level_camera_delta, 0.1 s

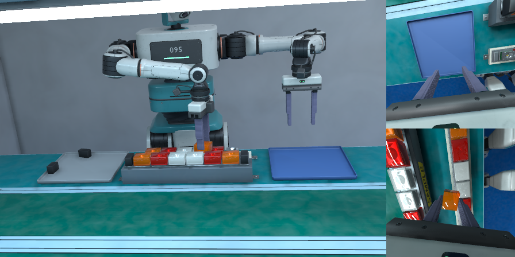R -3 578 1479, 0 100 0, 38 0 93, 45. L 350 520 1489, 1 100 0, -99 1 10, 70. Base. Camera 659, -2 33 94, 100 7 0

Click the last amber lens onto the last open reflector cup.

R500500500500500500490 L500500500 B499500507
